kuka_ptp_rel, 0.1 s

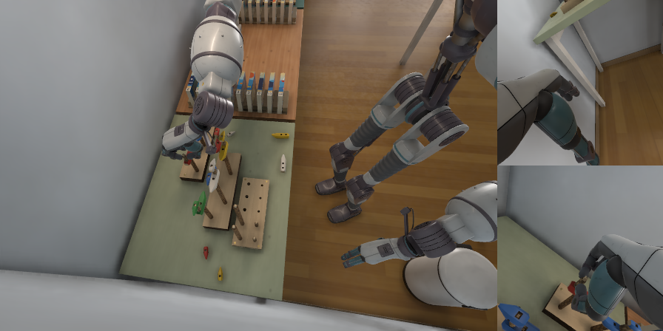R joints 93 31 -100 99 33 -79 97, 766 -55 926, 10 -4 -99, 95 -29 10, 5, tips 24 39 133, 27 73 135, 9 56 79. L joints -32 13 18 121 30 -41 -13, 249 382 652, 0 0 -100, -100 0 0, 119, tips 21 14 152, 30 -130 154, 6 -130 154. Torso joints 531. Base. Camera 618 406 1627, -6 -46 -89, -96 27 -8

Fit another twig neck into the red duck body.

R: PTP_REL {A1 0.92, A2 0.28, A3 0.39, A4 0.74, A5 1.04, A6 -0.69, A7 -0.45}
R: GRIP(19.9)
R: SET_thumb({thumb_x 0.0, thumb_y -2.3, thumb_z 0.0})
R: SET_index({index_x -0.1, index_y 2.5, index_z 0.7})
R: SET_middle({middle_x 0.0, middle_y 1.0, middle_z 0.1})
L: PTP_REL {A1 -0.04, A2 -0.01, A3 -0.03, A4 -0.08, A5 -0.01, A6 0.03, A7 -0.03}
